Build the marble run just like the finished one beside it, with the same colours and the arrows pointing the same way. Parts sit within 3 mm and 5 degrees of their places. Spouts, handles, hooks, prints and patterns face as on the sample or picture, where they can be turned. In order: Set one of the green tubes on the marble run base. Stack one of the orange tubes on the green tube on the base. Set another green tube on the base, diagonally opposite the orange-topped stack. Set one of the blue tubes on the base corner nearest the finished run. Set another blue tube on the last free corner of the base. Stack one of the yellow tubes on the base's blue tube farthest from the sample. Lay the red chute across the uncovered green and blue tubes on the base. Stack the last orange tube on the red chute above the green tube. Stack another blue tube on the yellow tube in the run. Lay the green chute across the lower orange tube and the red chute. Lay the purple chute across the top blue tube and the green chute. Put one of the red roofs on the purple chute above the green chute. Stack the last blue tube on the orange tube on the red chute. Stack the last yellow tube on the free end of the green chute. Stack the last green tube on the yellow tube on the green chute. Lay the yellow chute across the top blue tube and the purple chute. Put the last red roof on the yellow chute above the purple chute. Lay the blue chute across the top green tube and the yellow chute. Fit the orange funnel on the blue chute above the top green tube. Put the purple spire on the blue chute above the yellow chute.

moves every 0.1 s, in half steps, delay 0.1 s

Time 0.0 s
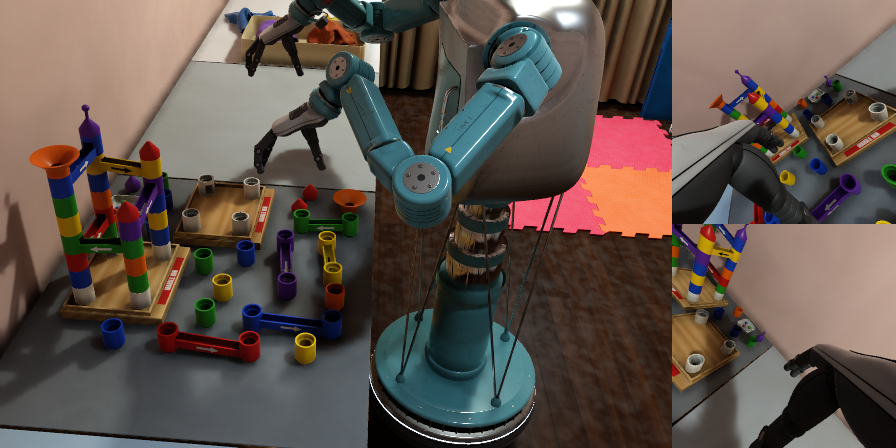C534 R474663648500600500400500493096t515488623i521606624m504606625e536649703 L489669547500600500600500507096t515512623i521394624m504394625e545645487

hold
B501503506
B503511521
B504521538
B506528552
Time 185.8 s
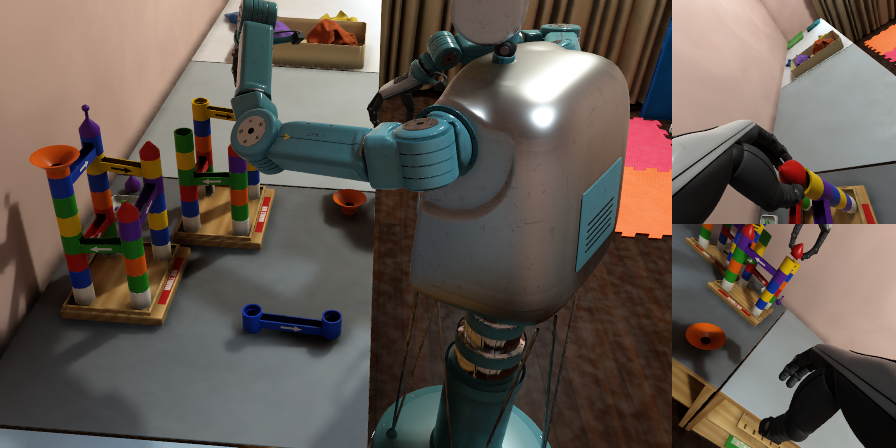C534 R546691640500600500401500515057t515511624i521582626m504583626e641640650 L462657605500600500545500411031t515478624i521431626m504432625e479644521

L501516498
L500516500
L500512500
hold
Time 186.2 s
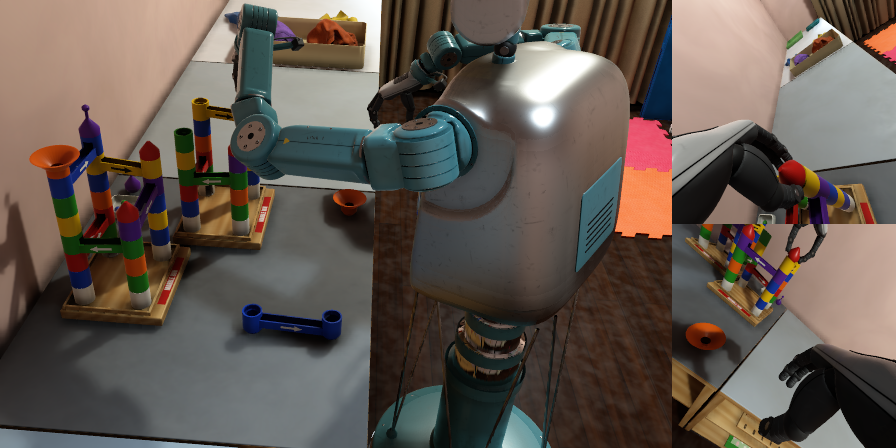C534 R546691640500600500401500515057t515511624i521582626m504583626e641640650 L462660605500600500545500411031t514478624i522432625m504433625e479646520

hold
L500508500t503475493i499516495m500508497
L500514500t505467489i499521493m500510496
L498520499m500510496
L500526497t505466488i498523492m500512496
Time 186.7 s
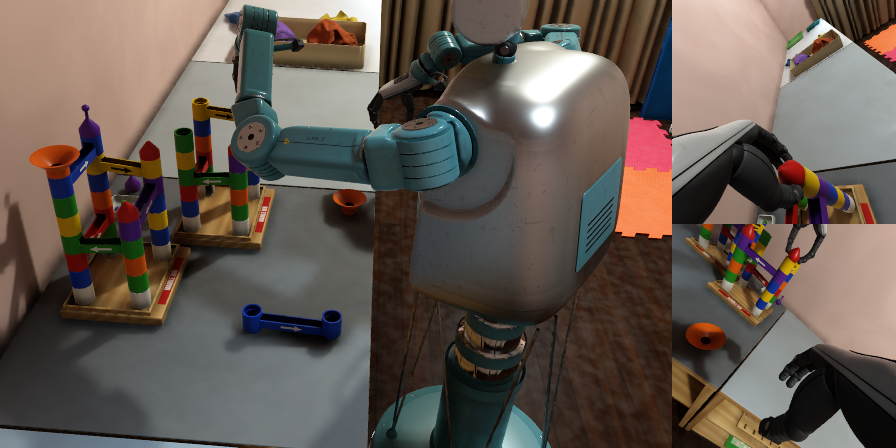C534 R546691640500600500401500515057t515511624i521582626m504583626e641640650 L463660605500600500545500411030t514477624i522432625m504433625e479646520

L500526497
L501526496
hold
L498526496
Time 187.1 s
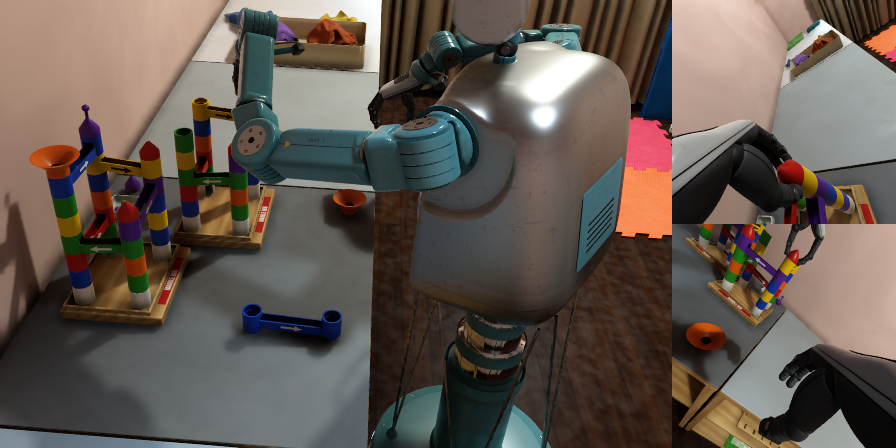C534 R546691640500600500401500515057t515511624i521582626m504583626e641640650 L463662605500600501545501411029t514477624i520432625m503433625e479647519

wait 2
L498514499t502482496i500512497m501506498
L500504500t499500500i500501500m500501500
L500502500t500501500i500499500m500499500
Lt500501500i499498500m500499500
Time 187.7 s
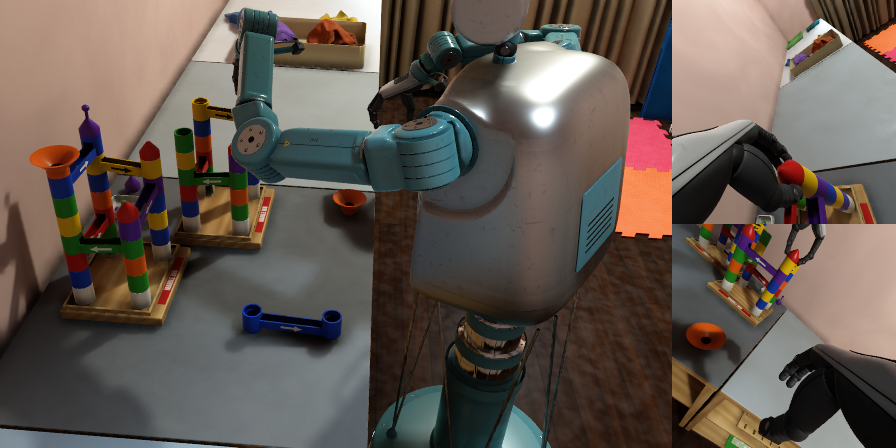C534 R546691640500600500401500515057t515511624i521582626m504583626e641640650 L463662605500600500545500411031t513478624i521431625m504432625e479647519

Lt500501500i500498500m500498500
L500502500t500502500i500498500m500497500
Lt501508500i500492500m500491500
L500496500i500491500m501490500
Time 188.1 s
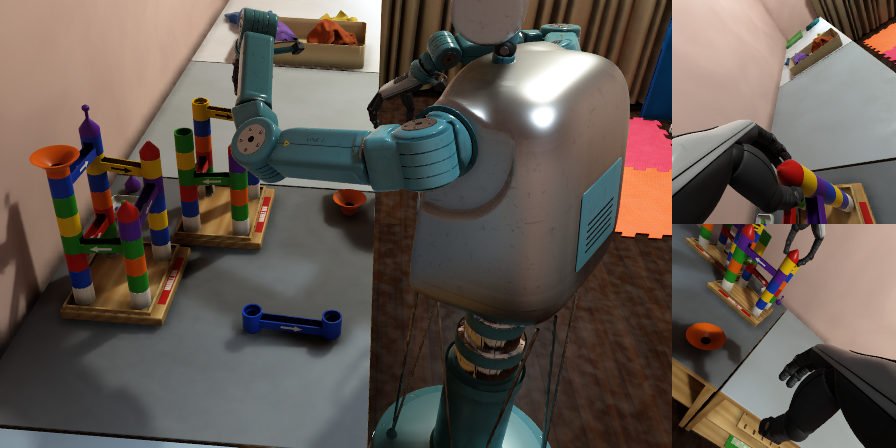C534 R546691640500600500401500515057t515511624i521582626m504583626e641640650 L463662605500600500545500411036t513480624i521428626m503430625e479647519

L500480500t502505500i500494500
L501458498
L512446481
L522444457
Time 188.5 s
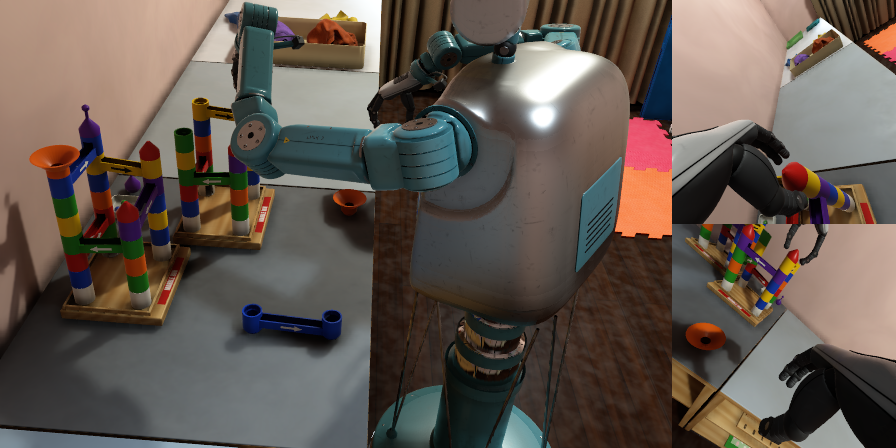C534 R546691640500600500401500515057t515511624i521582626m504583626e641640650 L463658605500600500545500411051t515486624i521421626m504420625e479645520

L533460432
L542478414
L545496404e477522430
L543504400498502499500e477516420
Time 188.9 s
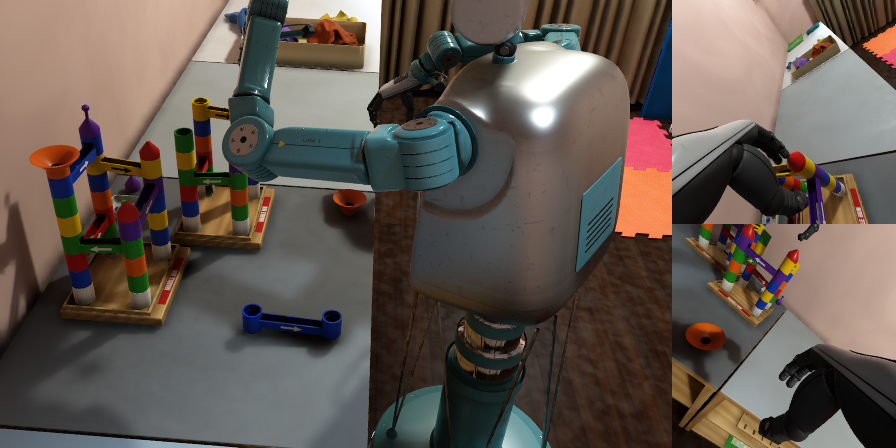C534 R546691640500600500401500515057t515511624i521582626m504583626e641640650 L469649592500600500545500411051t515487624i521421626m504420625e476645513

L541510398498508499500e482518417
L540516400498512499500
L536522399498516499500
L530530400497520498500
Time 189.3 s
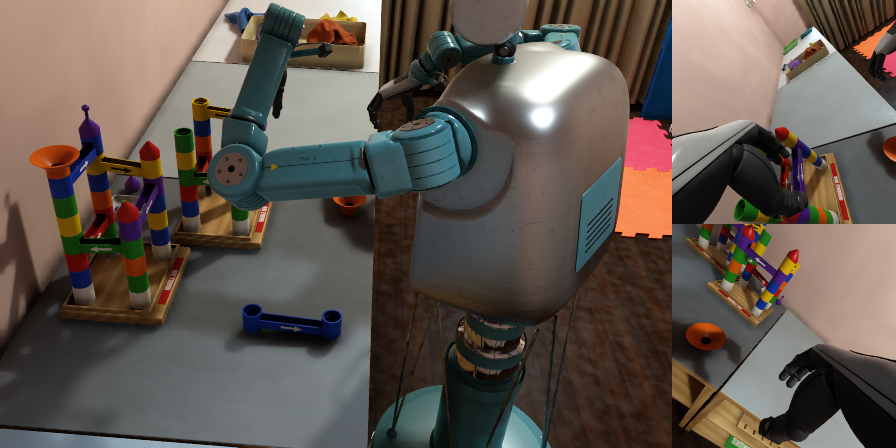C534 R546691640500600500401500515057t515511624i521582626m504583626e641640650 L478651571499600501541501409051t515487624i521421626m504420625e472649496

L520538400497524498500
L510546403498524499500
L501556408498524499500
L492566414498524499500
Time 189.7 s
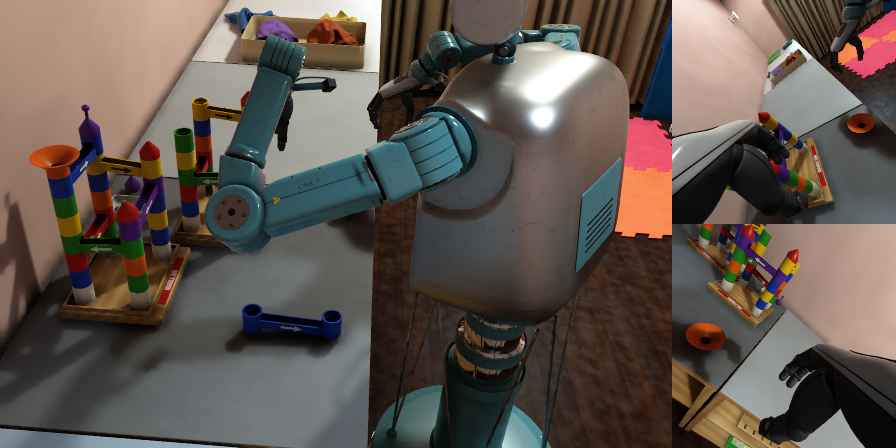C534 R546691640500600500401500515057t515511624i521582626m504583626e641640650 L482658551500600500526500403051t515487624i521421626m504420625e474655473

L484572421498522499500
L480576427498520499500
L482576434500516500500e562484401
L487574438500512500500e562494421
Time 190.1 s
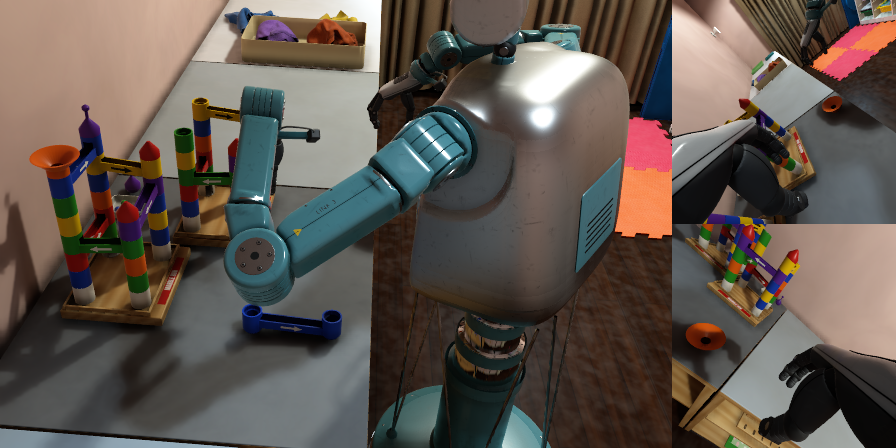C534 R546691640500600500401500515057t515511624i521582626m504583626e641640650 L480673534500600500510500401051t515487624i521421626m504420625e485655445

L495576436498512499500e570532443
L504578431498512499500e582554457
L519576424498510499500e597556458
L530570420497510500500e604546461
